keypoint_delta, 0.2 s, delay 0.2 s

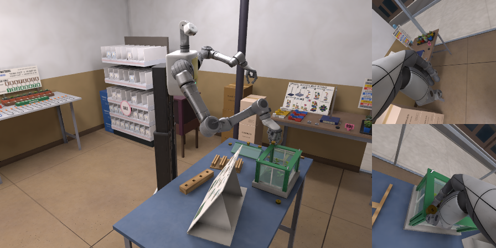R 513 668 1357, 0 100 2, 59 1 -81, 9, tips 16 33 134, 16 67 135, 7 48 68, -11 47 60. L 543 466 2111, 0 100 0, -100 0 2, 18, tips 16 -34 134, 26 -68 135, 7 -68 135, -11 -44 71. Base. Camera 851, -1 37 93, 100 2 0

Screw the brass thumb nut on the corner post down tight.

R500499503510500493490499502t502521493i503480493m500500500r500500500 L500500500495500501504500500t500500500m500500500r500500500 B500500500
